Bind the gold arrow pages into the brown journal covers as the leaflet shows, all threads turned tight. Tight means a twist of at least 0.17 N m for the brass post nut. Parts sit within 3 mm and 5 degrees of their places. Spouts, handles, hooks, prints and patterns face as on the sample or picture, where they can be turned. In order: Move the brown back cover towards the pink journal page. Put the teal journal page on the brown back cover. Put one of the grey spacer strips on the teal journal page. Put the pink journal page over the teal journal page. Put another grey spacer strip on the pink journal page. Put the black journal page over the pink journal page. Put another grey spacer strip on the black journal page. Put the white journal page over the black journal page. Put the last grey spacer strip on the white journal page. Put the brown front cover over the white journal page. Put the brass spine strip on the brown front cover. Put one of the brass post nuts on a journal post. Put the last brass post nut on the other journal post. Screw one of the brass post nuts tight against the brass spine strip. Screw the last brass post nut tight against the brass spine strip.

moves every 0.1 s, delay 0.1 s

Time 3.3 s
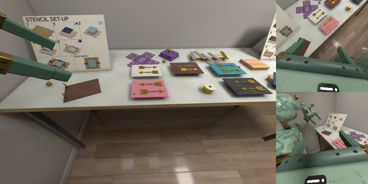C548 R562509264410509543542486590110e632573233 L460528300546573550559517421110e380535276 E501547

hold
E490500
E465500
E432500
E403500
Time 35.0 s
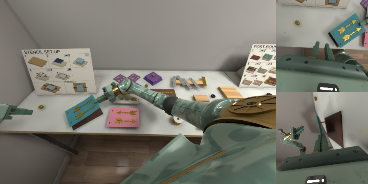C548 R439618339412528461523596518002e544595317 L384595308509588547598500481019e377556211 E466547

R497500497506500492500
R498500498503500495500
hold
hold
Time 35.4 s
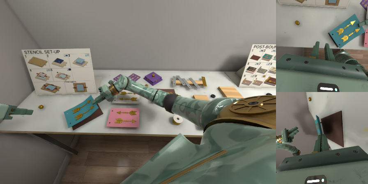C548 R437618338416540464533592524002e544594318 L384595308509588547598500481019e377556211 E466547

hold
hold
R501499500499500502500
R501499501498500503500
R501499501498500504500
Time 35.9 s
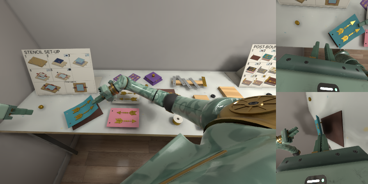C548 R438618339415538463531592523002e544594318 L384595308509588547598500481019e377556211 E466547

R502499500498500504500
R502499500497500504500
R502499501497500504500
R501498501497500504500
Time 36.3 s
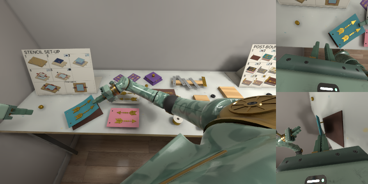C548 R438618339413531462526595519002e544595317 L384595308509588547598500481019e377556211 E466547

R501498501497500504500
R502497500497500504500
R502497500497500504500
R501494501497500504500
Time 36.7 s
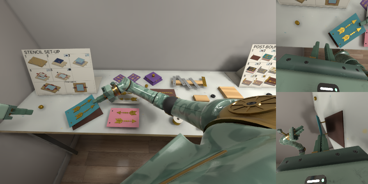C548 R439617339411524461520597515002e543596315 L384595308509588547598500481019e377556211 E466547

R502492501498500504500
R506492503
R510493506
R512495509
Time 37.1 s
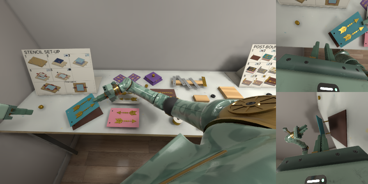C548 R441614341410520460516598513002e545596316 L384595308509588547598500481019e377556211 E466547

R513498510
R509500506
hold
hold
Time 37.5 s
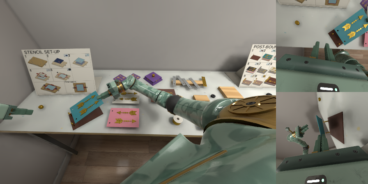C548 R445613344410520460516598513002e547596317 L384595308509588547598500481019e377556211 E466547

hold
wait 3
R497501497499501500500
R494503495498502500500
R492505493498502501500
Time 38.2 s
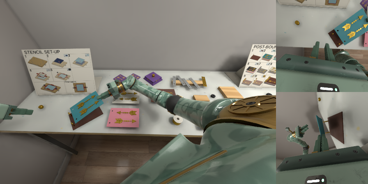C548 R444614343410519461516598512002e546596316 L384595308509588547598500481019e377556211 E466547

R491506492
R493506493
R495505496
R497504497
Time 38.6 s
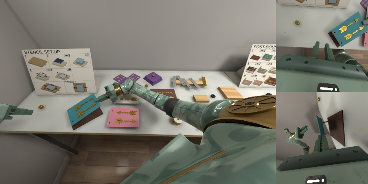C548 R440617340409518462515598510002e544598314 L384595308509588547598500481019e377556211 E466547

R497503498
R497502498
R498501498
R499501498501500498500
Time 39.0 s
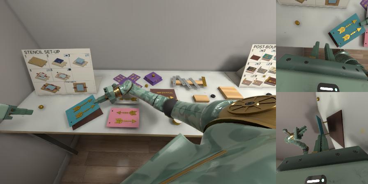C548 R439618339409518462515598510002e543598314 L384595308509588547598500481019e377556211 E466547

R500501499502500497500
R499500499505500494500
R497500497507500491500
R497499497507500490500
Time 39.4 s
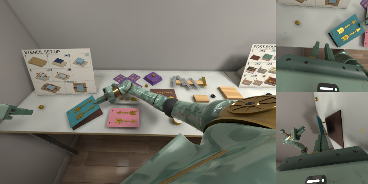C548 R438619339411526463522596515002e544596316 L384595308509588547598500481019e377556211 E466547

R497500497506500492500
R498500498504500495500
hold
hold
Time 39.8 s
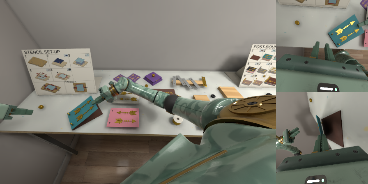C548 R437619338414538465532592522002e545595318 L384595308509588547598500481019e377556211 E466547

hold
R501499500500500500540
R501499500500500500540
R500499499500500501524
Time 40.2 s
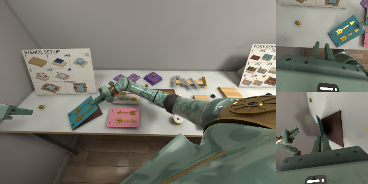C548 R437618338414538465532592522038e545595318 L384595308509588547598500481019e377556211 E466547

R500499499
hold
hold
R501500500500500500537
